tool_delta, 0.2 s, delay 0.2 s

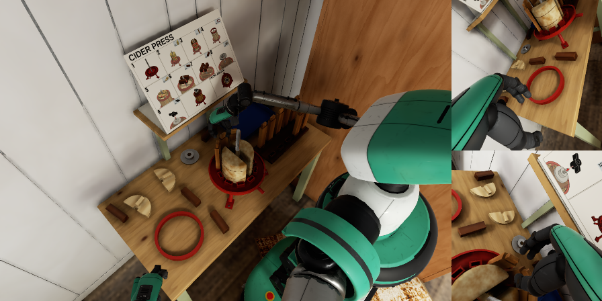R -29 847 719, 10 99 -3, -97 10 20, 32, tips 15 23 125, 24 70 126, 6 70 126, -10 41 66, -21 39 59. L -205 907 169, 0 99 12, -3 12 -99, 58, tips 15 -10 124, 24 -83 125, 6 -83 125, -10 -40 66, -21 -39 60. Base. Camera 1168, -1 80 60, 100 1 0

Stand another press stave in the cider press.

R426452477502501518499t500500500i500500500m500500500r500500500l500500500 L500500500500500500501t500500500i500500500m500500500r500500500l500500500 B500500500
